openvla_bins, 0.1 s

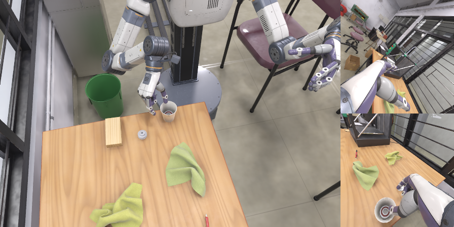R -41 -27 1027, 33 70 63, -63 66 -41, 34, tips 15 13 125, 15 81 125, 6 44 74, -10 41 66, -21 39 59. L 367 -132 752, -96 27 -4, -24 -78 58, 96, tips 15 12 123, 21 -106 124, 4 -106 125, -13 -107 122, -28 -104 102. Base. Camera 1712, -1 -53 -85

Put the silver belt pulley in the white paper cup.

113 135 125 129 130 133 91 128 128 128 128 128 128 128 128 128 128 128 128 128 128 128 128 128 128 128 128 128 255 128 128 128 128 128 128 128 128 128 128 128 128 128 128 128 128 128 128
